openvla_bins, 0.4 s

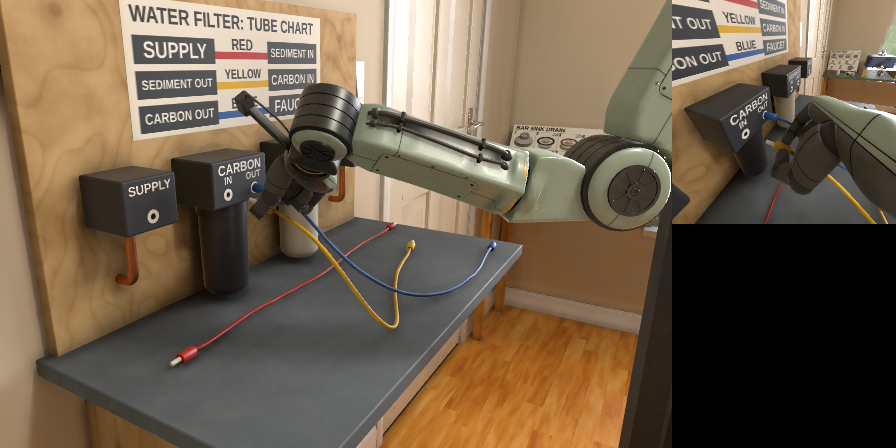R -105 -19 831, -56 65 52, 39 -34 85, 2, tips 24 41 128, 24 69 131, 8 55 75, -14 52 67. Base. Camera 1251, 0 -96 -29

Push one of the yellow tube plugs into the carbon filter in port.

128 128 128 128 128 128 0 127 127 129 129 128 127 128 127 129 128 128 128 128 128 128
